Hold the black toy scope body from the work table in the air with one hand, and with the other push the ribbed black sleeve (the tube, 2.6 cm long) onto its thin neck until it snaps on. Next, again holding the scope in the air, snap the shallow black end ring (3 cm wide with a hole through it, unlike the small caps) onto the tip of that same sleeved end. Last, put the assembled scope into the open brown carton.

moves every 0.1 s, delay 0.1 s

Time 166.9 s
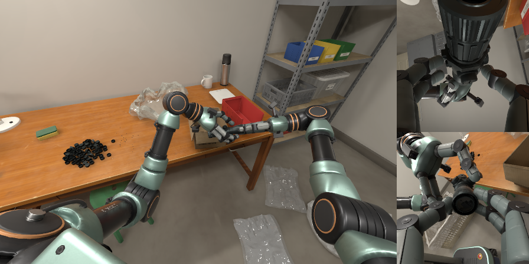C540 R539591364405527512527563573025t500480644i512522647m488521646e572583280 L531593365584554509503480598052t500535645i512466646m488466647e454616309 E525540

hold
hold
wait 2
L499499500
hold
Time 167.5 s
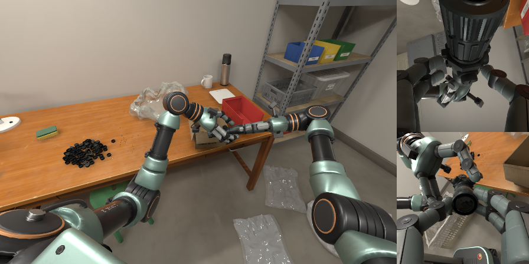C540 R539591364405527512527562573025t500480644i512522646m488521646e572583280 L531593365584554509503480598052t500535645i512466646m488466647e454616309 E525540

L500499499
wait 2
L500499499500500501500t500495500i500505500m500505500
L499500499500500502500
Lt500495500m500505500
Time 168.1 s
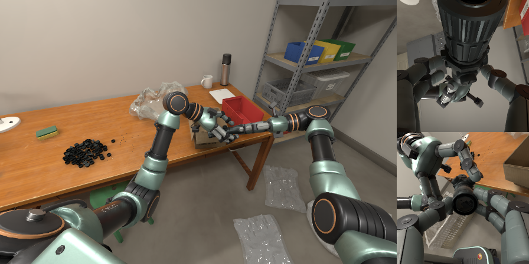C540 R539591364405527512527562573025t500480644i512522646m488521646e572583280 L530593365584554509503480598051t500534645i512467646m488467647e454616309 E525540

L500499498t500495500i500505500m500505500
Lt500495500i500505500m500505500
Lt500495500m500505500
Lt500495500i500504500m500505500
